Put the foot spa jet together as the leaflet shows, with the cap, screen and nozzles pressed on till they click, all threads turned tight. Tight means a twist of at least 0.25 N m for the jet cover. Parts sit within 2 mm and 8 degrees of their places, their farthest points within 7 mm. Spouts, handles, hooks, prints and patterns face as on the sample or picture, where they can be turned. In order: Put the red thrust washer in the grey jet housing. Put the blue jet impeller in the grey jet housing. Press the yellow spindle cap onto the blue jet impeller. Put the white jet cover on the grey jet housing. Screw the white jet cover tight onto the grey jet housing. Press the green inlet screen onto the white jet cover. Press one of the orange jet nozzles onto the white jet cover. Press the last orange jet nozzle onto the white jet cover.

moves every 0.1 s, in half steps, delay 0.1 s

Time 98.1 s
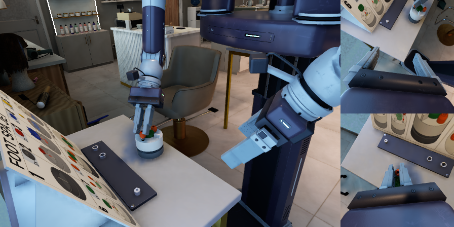C528 R478586383484576438403500526017e500474431 L530563336446577534551498586094e568450331

hold
hold
R500502503
R498506504
R500510503
R501512504
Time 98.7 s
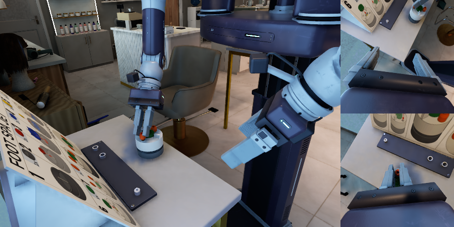C528 R477587383483576437403500526017e499475431 L531563336446577534551498586094e568450331

R502516506
R504522507503502500500
R504526507
R502530509
hold
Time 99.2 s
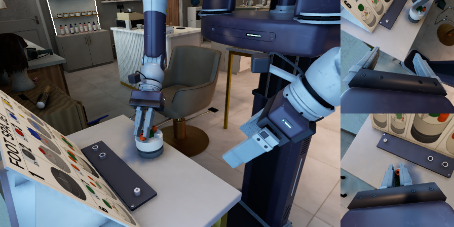C528 R478588383482575436404499526017e499477430 L531563336446577534551498586094e568451331

R502526509
R501516507
R501508504
R500506503
hold
